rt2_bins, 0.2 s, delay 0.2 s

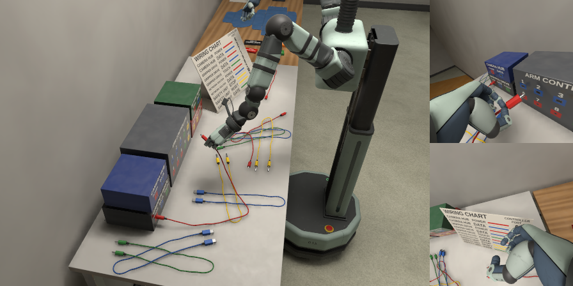R 480 -310 1158, -11 84 -53, 65 -35 -68, 14, tips 14 20 90, 14 58 91, 5 37 62, -8 34 56. L 507 464 981, 53 -21 -82, -38 -93 0, 0, tips 14 -30 91, 16 -43 92, 6 -38 53, -8 -35 47. Base. Camera 254 1475 1867, 17 -74 -65, -98 -21 -1

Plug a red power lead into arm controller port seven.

0 128 128 128 128 128 128 210 128 128 128 128 128 128 128 128 128 128 128 128 141 127 96 128 126 153 255 128 128 128 128 128 128 128 128 128 128 128 128 128 128 128
